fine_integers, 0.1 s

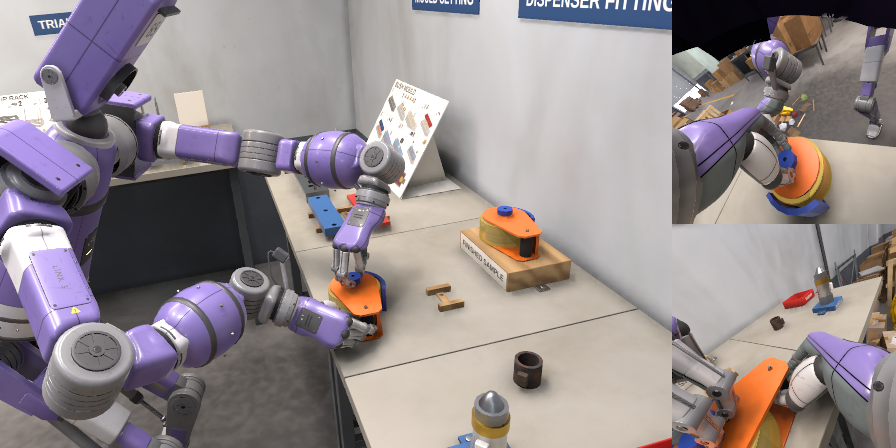R 589 -145 824, 66 52 -55, 62 -78 0, 8, tips 15 30 124, 15 62 125, 7 45 62, -10 43 56. L 570 -57 876, 0 0 -100, 54 84 0, 24, tips 15 -27 124, 23 -67 125, 6 -66 125, -10 -43 56. Camera 606 -928 1390, -6 91 -42, 100 3 -8
58896,-14476,82393,-23789,-8283,-12864,786,1517,3034,12405,1536,6151,12528,659,4489,6232,-997,4277,5596,56984,-5683,87573,8790,30141,-67,2385,1471,-2742,12395,2325,-6677,12509,571,-6575,12473,-999,-4270,5608

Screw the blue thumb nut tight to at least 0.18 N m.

58899,-14485,82395,-23791,-8281,-12865,0,1789,5259,11635,1889,4044,11723,655,4500,6237,-995,4281,5588,56998,-5647,87591,8775,30144,-52,948,1471,-3143,12295,2325,-6427,12459,579,-6378,12423,-995,-4225,5625
